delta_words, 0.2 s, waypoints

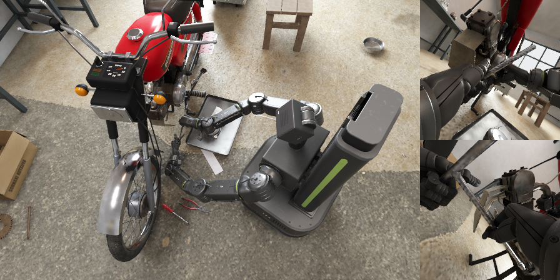R -269 1313 819, -50 78 38, -80 -58 13, 0, tips 11 48 93, 17 25 96, 5 39 51, -9 36 47, -18 35 43. L -249 1328 734, 70 3 71, 65 40 -65, 0, tips 46 -84 66, 19 -39 47, 4 -38 44, -10 -36 39, -24 -37 41. Base. Camera 1551, -7 88 47, 100 7 0

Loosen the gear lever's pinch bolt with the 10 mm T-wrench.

R right 2 up 2 away 4 tipaway 0t510523481i502487489m500499501r500499500l501499501 L up 1 away 4 tipleft 1t500500500i500498499m500498500r499498500l500499499 B500500500
